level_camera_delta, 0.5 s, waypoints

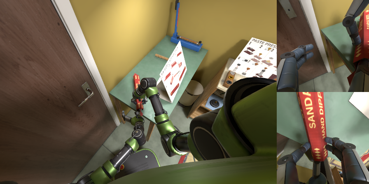R 20 787 415, 13 99 1, 99 -13 9, 38, tips 0 -42 145, 12 13 146, -12 13 146. L -80 805 346, -62 31 72, 78 30 55, 118, tips 0 102 128, 12 -33 147, -12 -33 147. Base. Head -20 57. Camera 1660, 0 84 54, 100 0 0

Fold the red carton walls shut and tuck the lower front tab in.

R498507501499500511496t500502500i500498500m500498499 L493512498494498510502t500501499i500500500m500500500 B500500500 E499500
